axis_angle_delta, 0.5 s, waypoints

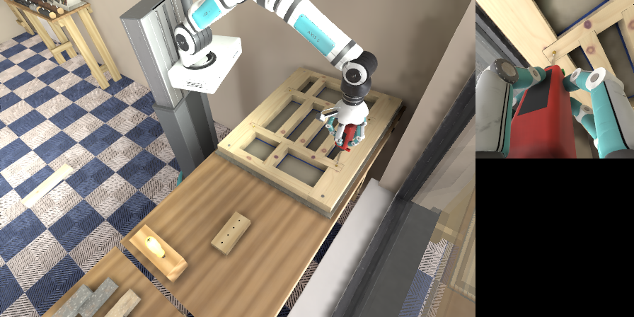R 685 -191 206, 2 -1 -100, 27 96 -1, 39, tips 0 -31 146, 21 -2 144, 6 23 145, -23 17 146, -28 -16 147. Base. Camera 665 -883 900, -32 55 -77, 92 37 -11

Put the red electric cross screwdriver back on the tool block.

position: -0.1 -0.1 0.7; rotation: -0.02 0.36 -0.93 0.3; gripper: 2.4; thumb: 0.0 2.9 -1.6; index: -2.7 -0.3 -1.6; middle: 0.0 -2.1 -0.9; ring: 1.4 -2.1 -1.4; little: 3.5 1.0 -2.1
base: 0.0 0.0 0.0
